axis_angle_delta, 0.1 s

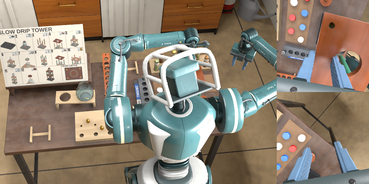R 439 -418 220, -1 0 -100, -58 -81 0, 44. L 367 -116 319, 0 0 -100, -100 -1 0, 30. Base. Camera -739 278 1708, 58 -9 -81, -12 -99 3

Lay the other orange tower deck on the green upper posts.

right position: 0.0 0.0 0.0
left position: 0.0 0.0 -0.4; rotation: -0.47 0.87 -0.15 0.1; gripper: 0.0
